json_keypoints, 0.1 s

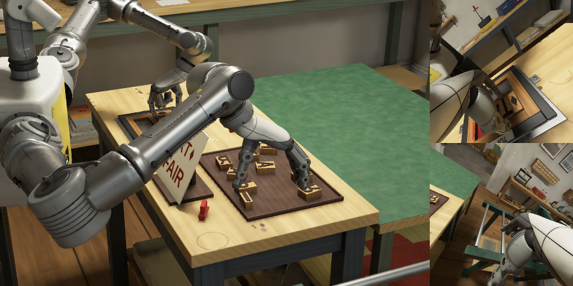R 560 -387 267, 0 0 -100, 100 0 0, 104, tips 9 -10 133, 25 112 135, 7 113 135, -11 113 131. L 377 483 43, 0 0 -100, 96 29 0, 36, tips 13 -15 134, 16 -85 135, 7 -48 68, -11 -46 60. Base. Camera 355 -1580 928, 8 90 -44, 100 -9 0
{"right": {"points": [560.2, -387.1, 387.1, 498.0, -387.2, 267.3, 621.7, -387.1, 267.0], "thumb": [8.8, -10.0, 133.1], "index": [24.9, 112.2, 134.9], "middle": [6.5, 112.7, 135.3], "ring": [-11.4, 113.1, 131.3]}, "left": {"points": [377.3, 482.2, 163.4, 403.7, 490.7, 43.4, 350.5, 474.3, 43.5], "thumb": [12.7, -14.7, 133.8], "index": [15.9, -84.6, 135.4], "middle": [6.8, -48.4, 67.9], "ring": [-10.8, -46.3, 59.9]}, "base": [0.0, 0.0, 0.000]}

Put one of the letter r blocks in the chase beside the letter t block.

{"right": {"points": [559.8, -387.4, 387.1, 497.6, -387.4, 267.3, 621.3, -387.3, 267.0]}, "left": {"points": [384.0, 472.7, 179.7, 409.8, 482.9, 59.7, 357.4, 463.2, 59.8], "thumb": [12.1, -14.0, 133.8], "index": [15.9, -85.6, 135.4], "middle": [6.8, -47.4, 69.9], "ring": [-10.8, -45.3, 61.9]}}
